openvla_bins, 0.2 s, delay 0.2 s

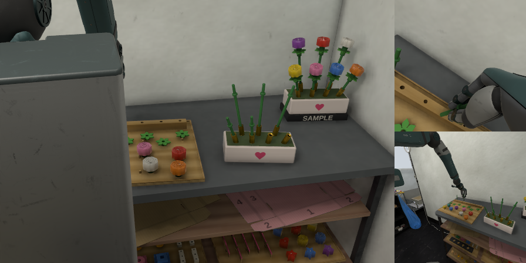R -246 -83 1215, -4 86 51, 2 -51 86, 0, tips 15 36 125, 24 50 126, 6 50 125. Base. Camera 669, 2 -86 -51

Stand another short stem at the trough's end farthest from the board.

159 133 105 126 145 146 0 128 128 128 128 128 128 128 128 128 128 128 128
